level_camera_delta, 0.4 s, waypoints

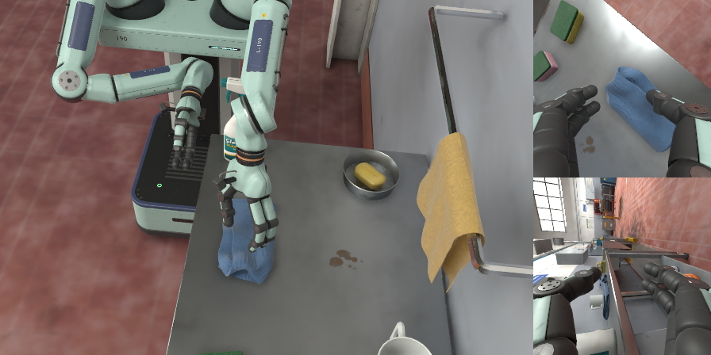R -178 1157 1046, -9 21 -97, 2 98 21, 70, tips 0 -47 176, 15 45 178, -15 45 178. L 2 1039 717, -5 94 -35, -65 24 72, 79, tips 0 52 177, 15 -50 179, -15 -50 178. Camera 2033, 4 77 64, 100 -5 0

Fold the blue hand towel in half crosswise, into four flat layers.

R500500500500500500501t500499500m500500500 L487508543509553480501t500501500i500500500m500500500
